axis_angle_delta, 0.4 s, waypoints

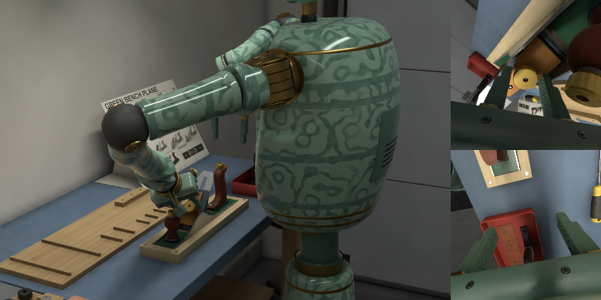R 374 -177 1073, 1 1 -100, 100 1 1, 80. L 345 115 968, -1 -73 -69, 87 34 -36, 38. Base. Camera -453 1501 1616, 43 -85 -30, -89 -45 0

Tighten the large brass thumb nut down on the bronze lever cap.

right position: 0.0 -0.1 0.0; rotation: -0.20 -0.01 0.98 0.8
left position: 0.1 0.0 -0.1; rotation: 0.04 -0.72 -0.69 16.9; gripper: 0.0
base: 0.0 0.0 0.0
